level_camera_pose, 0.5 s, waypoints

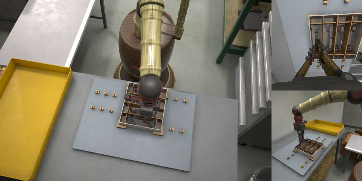R 49 1007 391, -1 100 -3, 19 3 98, 10. Base. Camera 1935, 0 88 47, 100 0 0
R512752348499600497519503598010 B500500500

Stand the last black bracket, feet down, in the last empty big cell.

R512760348499600497519503598000
